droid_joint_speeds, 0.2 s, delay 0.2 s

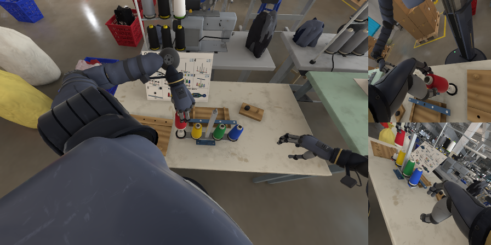R joints 47 39 -57 70 115 -63 -71, 549 -147 160, -9 35 -93, 20 93 32, 60, tips 15 9 125, 24 84 125, 7 84 125, -10 40 66, -21 39 59. L joints 2 68 -7 125 104 -87 -72, 310 274 248, 0 -1 -100, 31 95 -1, 37, tips 15 -19 124, 24 -71 125, 6 -71 125, -10 -43 56, -22 -42 51. Torso joints 770. Base. Head 44 60. Camera 98 47 725, 36 35 -87, 70 -72 0

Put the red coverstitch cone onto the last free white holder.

[0.00, -0.01, 0.00, -0.01, 0.00, 0.00, 0.00, 0.38, 0.000, 0.000, 0.000, 0.000, 0.000, 0.000, 0.000, 0.000, 0.000, 0.000, 0.000, 0.000, 0.000, 0.000, 0.000, -0.05, -0.01, 0.00, 0.01, -0.06, 0.05, -0.05, 0.77, 0.000, 0.000, 0.000, 0.000, 0.000, 0.000, 0.000, 0.000, 0.000, 0.000, 0.000, 0.000, 0.000, 0.000, 0.000, 0.000, 0.000, 0.000, 0.00, 0.00, 0.00]
